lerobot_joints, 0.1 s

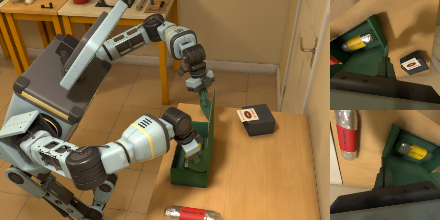R joints 144 33 -104 89 -78 72 20, 612 -144 172, 26 18 -95, -56 83 0, 2. L joints 143 37 -101 91 -79 74 18, 604 162 179, 26 -18 -95, 58 81 0, 2. Torso joints 333. Base. Camera 754 -1032 1132, -20 75 -63, 97 22 -5
{"right_j1.pos": 143.8, "right_j2.pos": 33.3, "right_j3.pos": -103.9, "right_j4.pos": 89.1, "right_j5.pos": -78.0, "right_j6.pos": 71.7, "right_j7.pos": 20.4, "right_grip.pos": 2, "left_j1.pos": 142.9, "left_j2.pos": 37.0, "left_j3.pos": -100.9, "left_j4.pos": 91.5, "left_j5.pos": -79.1, "left_j6.pos": 74.0, "left_j7.pos": 18.4, "left_grip.pos": 2, "t1.pos": 332.7, "forward.pos": 0.0, "left.pos": 0.0, "turn_left.pos": 0.0}

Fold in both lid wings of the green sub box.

{"right_j1.pos": 145.6, "right_j2.pos": 31.0, "right_j3.pos": -105.7, "right_j4.pos": 90.8, "right_j5.pos": -80.3, "right_j6.pos": 72.2, "right_j7.pos": 36.4, "right_grip.pos": 0, "left_j1.pos": 144.5, "left_j2.pos": 35.2, "left_j3.pos": -102.5, "left_j4.pos": 94.0, "left_j5.pos": -82.0, "left_j6.pos": 74.1, "left_j7.pos": 34.2, "left_grip.pos": 0, "t1.pos": 332.7, "forward.pos": 0.2, "left.pos": 0.2, "turn_left.pos": 0.0}
